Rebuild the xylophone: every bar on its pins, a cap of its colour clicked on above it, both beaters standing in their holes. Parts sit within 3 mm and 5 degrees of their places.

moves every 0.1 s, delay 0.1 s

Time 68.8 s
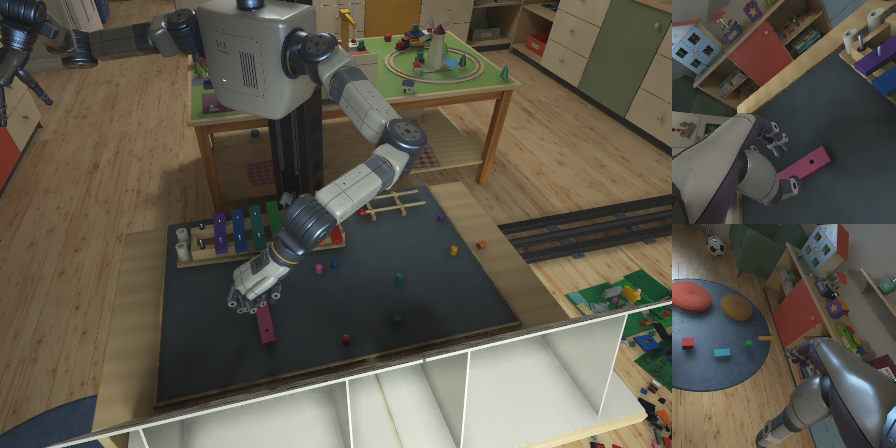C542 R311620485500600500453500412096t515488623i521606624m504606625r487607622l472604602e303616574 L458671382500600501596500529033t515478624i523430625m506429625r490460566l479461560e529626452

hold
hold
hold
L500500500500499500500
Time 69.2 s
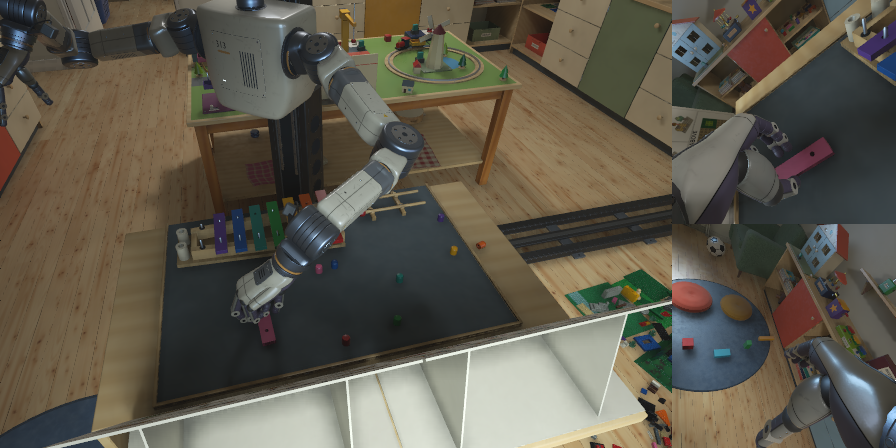C542 R311620485500600500453500412096t515488623i521606624m504606625r487607622l472604602e303616574 L459673380500600500596500529033t515478624i523430625m506429625r490460566l479461560e528627452

hold
L500502500
L500505500
L500508500
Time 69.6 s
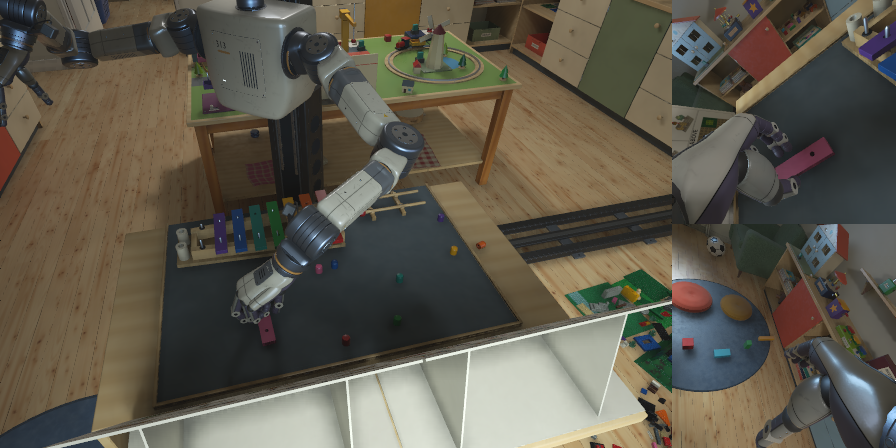C542 R311620485500600500453500412096t515488623i521606624m504606625r487607622l472604602e303616574 L459674380500600500596500529033t515478624i523430625m506429625r490460566l479461560e528627452

L500511500
L500511500t500495500i500504500m500504500
L500508500
Lt500495500i500504500m500504500
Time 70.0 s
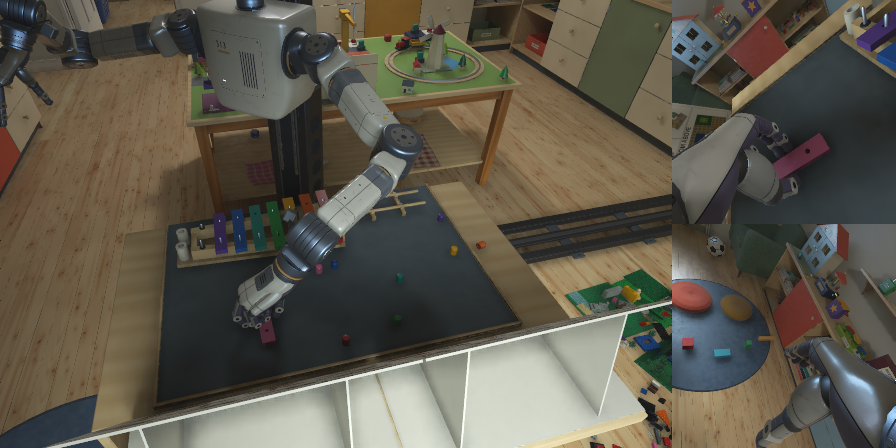C542 R311620485500600500453500412096t515488623i521606624m504606625r487607622l472604602e303616574 L459677380500600500596500529030t515477624i523432625m506431625r490460566l479461560e527629452

Lt500494500i500504500m500504500
Li500504500m500504500
Lt500493499i500504500m500504500
L499498500t500491498i500502499m500502499
